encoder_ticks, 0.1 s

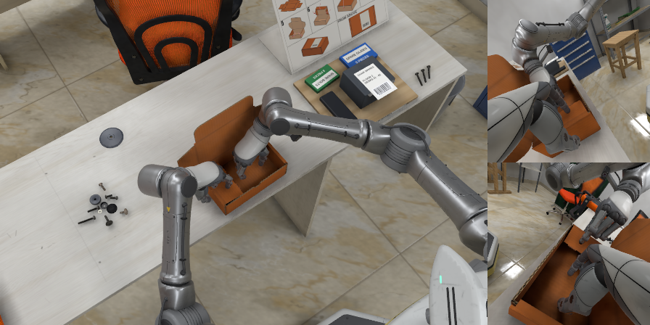R joints 66 24 -49 75 89 -78 -41, 677 19 20, -5 -5 -100, -11 99 -4, 31, tips 13 18 134, 16 84 135, 7 47 80, -11 44 71. L joints 45 32 -15 94 85 -94 -36, 647 151 66, -7 -15 -99, -10 99 -14, 31, tips 13 -19 134, 16 -84 136, 6 -47 80, -11 -43 71. Torso joints 574. Base. Camera 120 372 1302, 41 -24 -88, -52 -86 -1
2797,2318,1489,2904,3058,1165,1587,31,13,18,134,16,84,135,7,47,80,-11,44,71,2556,2416,1874,3123,3016,981,1636,31,13,-19,134,16,-84,136,6,-47,80,-11,-43,71,574,0,0,2048

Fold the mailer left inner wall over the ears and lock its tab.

2797,2314,1480,2898,3050,1165,1588,35,13,18,134,15,92,135,7,47,80,-11,44,71,2555,2417,1870,3124,3010,981,1642,24,14,-22,134,16,-78,135,6,-47,80,-11,-43,71,574,0,0,2048
